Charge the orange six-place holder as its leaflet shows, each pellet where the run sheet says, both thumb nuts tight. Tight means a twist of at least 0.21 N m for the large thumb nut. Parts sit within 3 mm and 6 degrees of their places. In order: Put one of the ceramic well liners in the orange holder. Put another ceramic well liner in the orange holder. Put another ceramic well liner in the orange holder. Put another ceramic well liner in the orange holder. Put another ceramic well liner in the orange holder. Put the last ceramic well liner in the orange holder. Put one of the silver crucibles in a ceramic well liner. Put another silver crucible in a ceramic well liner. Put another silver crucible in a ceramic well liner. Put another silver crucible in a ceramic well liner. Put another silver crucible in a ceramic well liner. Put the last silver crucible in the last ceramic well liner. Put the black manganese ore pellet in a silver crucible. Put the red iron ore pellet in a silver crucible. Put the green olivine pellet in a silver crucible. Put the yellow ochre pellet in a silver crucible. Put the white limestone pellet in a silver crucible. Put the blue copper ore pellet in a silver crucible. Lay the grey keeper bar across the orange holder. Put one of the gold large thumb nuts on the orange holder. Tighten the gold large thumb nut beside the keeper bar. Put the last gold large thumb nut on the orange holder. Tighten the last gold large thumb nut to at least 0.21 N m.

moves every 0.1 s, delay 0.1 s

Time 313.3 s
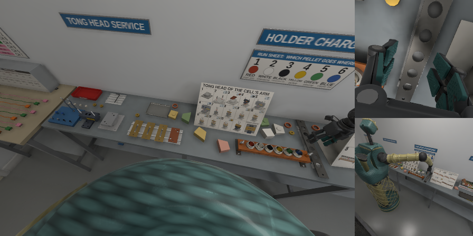C554 R707674335499600500598501481063e681548240

hold
R499498500
hold
hold
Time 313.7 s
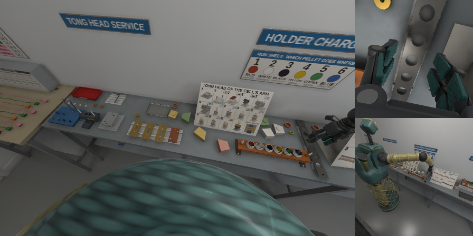C554 R709676337500600500598501480063e681549243

hold
R498498500
hold
R497498500
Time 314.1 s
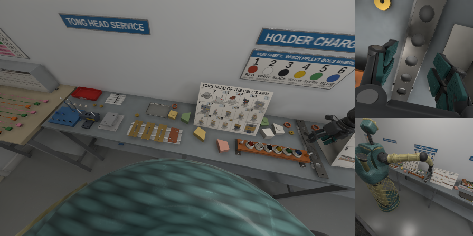C554 R709676337500600500598500480063e680548243

hold
hold
hold
R500509499e501509503
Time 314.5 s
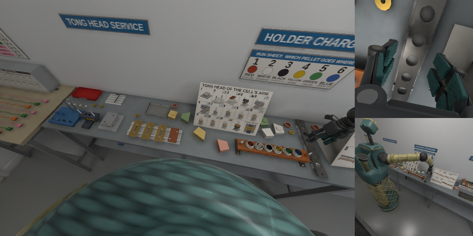C554 R708675337500600500598500480063e679548243

R501519499e501513508
R501526499e500513512
R501527500e500514514
R500523499e500512510
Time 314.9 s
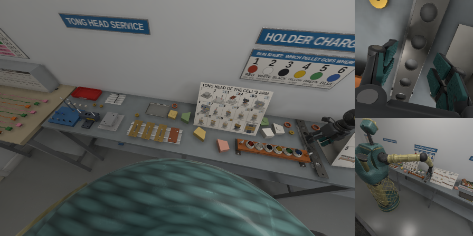C554 R709682337500600500598500480063e680551246

R499516499e500509508
R500507500e500505503
Re501505500
R499500499
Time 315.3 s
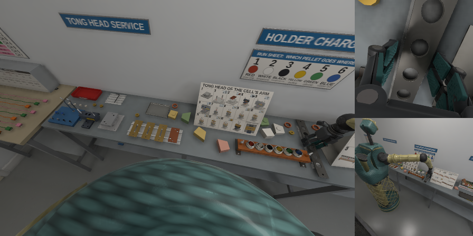C554 R710689337500600500598500480063e680555249

R499500499500500500478
hold
hold
hold
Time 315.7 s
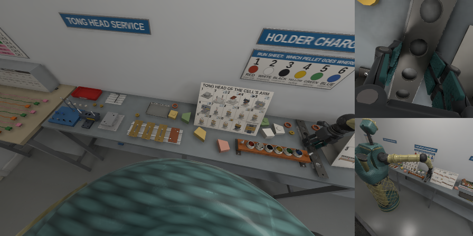C554 R710689336500600500598500480050e681555249

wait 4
R499500500
hold
R500501500
hold
hold
